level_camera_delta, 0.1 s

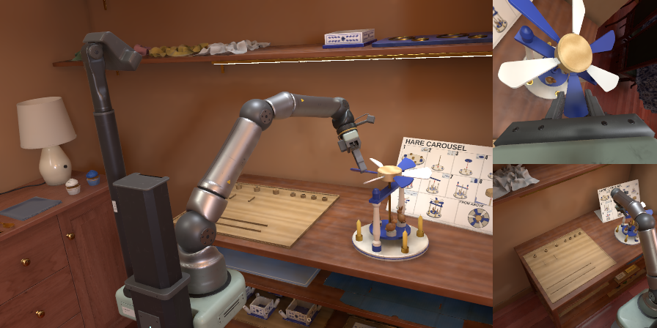R 335 543 1466, 24 83 -50, -17 -47 -87, 38. Camera 1594, -3 32 95, 100 10 0

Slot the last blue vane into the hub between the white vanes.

R500500500500500500511
